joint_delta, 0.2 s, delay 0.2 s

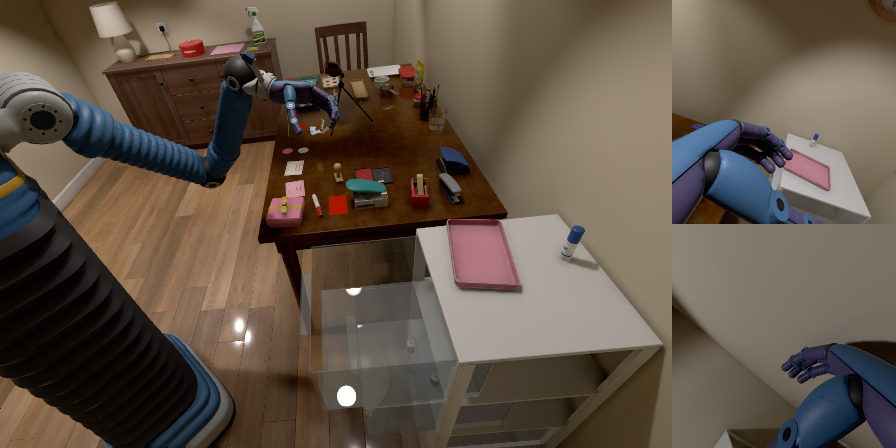R joints 50 31 -37 108 -141 48 -69, 812 -18 804, 28 95 -14, 94 -30 -15, 116, tips 15 -27 139, 23 111 142, 6 111 142, -11 111 137. L joints -11 39 54 132 43 -77 85, 478 681 748, 84 -29 -46, -32 -95 3, 74, tips 15 6 144, 23 -83 142, 6 -84 142, -10 -84 137. Torso joints 460. Camera 1048 181 1103, -55 50 -67, 73 67 -10

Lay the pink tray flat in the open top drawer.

R501500500500501500500500 L499549376421390604412475t500491498i500517500m500518500r500518500
